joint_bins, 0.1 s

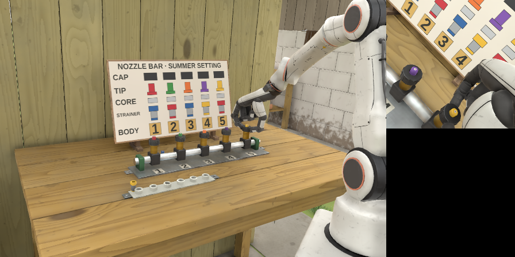R joints 49 13 106 29 41 -74, 523 -387 87, 2 0 -100, 97 -23 2, 15, tips 23 40 154, 25 90 156, 9 62 93, -14 58 82, -30 58 74. Torso joints 426. Base. Camera 77 825 467, 48 -83 -29, -86 -51 5

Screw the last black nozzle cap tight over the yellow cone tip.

124 125 131 111 116 166 1 128 128 128 128 128 128 128 128 128 128 128 128 128 128 128 128 128 128 128
